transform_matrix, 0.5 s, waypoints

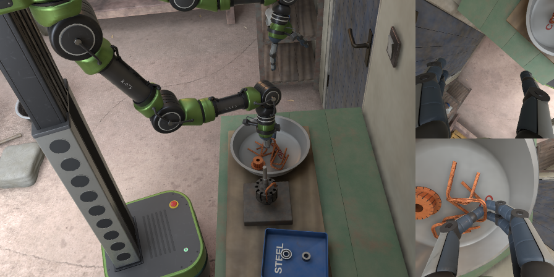R 578 -157 64, 20 32 -93, 51 78 38, 0, tips 0 -8 144, 12 9 147, -12 7 146. L 734 41 255, 27 -6 -96, -94 -25 -24, 126, tips 0 75 145, 12 -74 147, -12 -74 147. Base. Camera 226 -1173 1232, 9 69 -72, 95 -26 -14
right matrix: -0.839 0.506 0.201 0.578 0.544 0.776 0.320 -0.157 0.005 0.378 -0.926 0.064; gripper: 0.000; thumb: 0.000 -0.008 0.144; index: 0.012 0.009 0.147; middle: -0.012 0.007 0.146
left matrix: 0.228 -0.937 0.265 0.734 -0.966 -0.252 -0.060 0.041 0.124 -0.243 -0.962 0.255; gripper: 0.126; thumb: 0.000 0.075 0.145; index: 0.012 -0.074 0.147; middle: -0.012 -0.074 0.147
base: 0.000 0.000 0.000

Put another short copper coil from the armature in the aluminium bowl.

right matrix: -0.838 0.506 0.204 0.585 0.546 0.775 0.319 -0.146 0.003 0.379 -0.925 0.045; gripper: 0.001; thumb: 0.000 -0.010 0.145; index: 0.012 0.010 0.147; middle: -0.012 0.009 0.147
left matrix: 0.228 -0.937 0.265 0.734 -0.966 -0.252 -0.060 0.041 0.123 -0.242 -0.962 0.255
